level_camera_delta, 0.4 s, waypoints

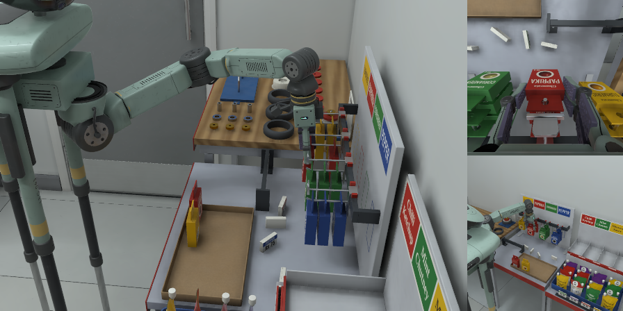R 197 699 1164, 14 99 -1, 12 -1 99, 63. Base. Camera 918, 0 52 85, 100 0 0

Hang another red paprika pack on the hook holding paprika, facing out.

R530500496500500499497 B500500500
